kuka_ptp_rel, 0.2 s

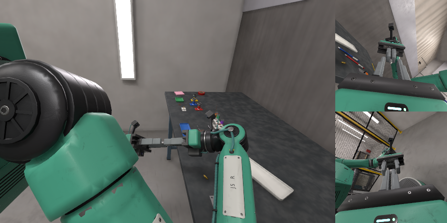R joints -28 37 41 121 -63 90 -22, 340 -385 177, 27 89 -36, 60 -45 -67, 4. L joints 26 -9 -66 78 -46 40 -58, 346 -359 167, -26 -90 35, -59 44 68, 32. Torso joints 657. Camera -98 -409 517, 89 7 -45, 10 -99 5

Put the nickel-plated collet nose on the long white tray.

R: PTP_REL {A1 -0.07, A2 0.11, A3 0.24, A4 -0.13, A5 -0.29, A6 0.00, A7 -0.17}
R: GRIP(0.0)
L: PTP_REL {A1 2.02, A2 2.97, A3 -1.39, A4 2.83, A5 -1.14, A6 -1.89, A7 3.01}
L: GRIP(36.6)
